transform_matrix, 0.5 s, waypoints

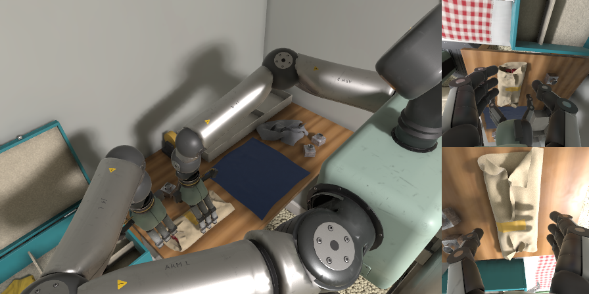R 475 166 66, -1 0 -100, -100 1 1, 116, tips 0 -68 145, 23 66 146, 0 66 146, -23 66 146. L 463 306 150, 13 -14 -98, 99 4 13, 59, tips 0 39 145, 23 -38 147, 0 -38 147, -23 -37 147. Base. Camera -5 495 886, 53 -50 -69, -70 -71 -3
right matrix: -0.012 -1.000 -0.005 0.475 -1.000 0.012 -0.002 0.166 0.002 0.005 -1.000 0.066; gripper: 0.116; thumb: 0.000 -0.068 0.145; index: 0.023 0.066 0.146; middle: 0.000 0.066 0.146; ring: -0.023 0.066 0.146
left matrix: -0.023 0.991 0.132 0.463 0.990 0.041 -0.137 0.306 -0.141 0.127 -0.982 0.150; gripper: 0.059; thumb: 0.000 0.039 0.145; index: 0.023 -0.038 0.147; middle: 0.000 -0.038 0.147; ring: -0.023 -0.037 0.147
base: 0.000 0.000 0.000

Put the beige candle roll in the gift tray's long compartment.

right matrix: -0.011 -1.000 -0.007 0.472 -1.000 0.011 -0.004 0.166 0.004 0.007 -1.000 0.041; gripper: 0.114; thumb: 0.000 -0.067 0.145; index: 0.023 0.065 0.147; middle: 0.000 0.065 0.147; ring: -0.023 0.065 0.146
left gripper: 0.060; ring: -0.023 -0.038 0.147
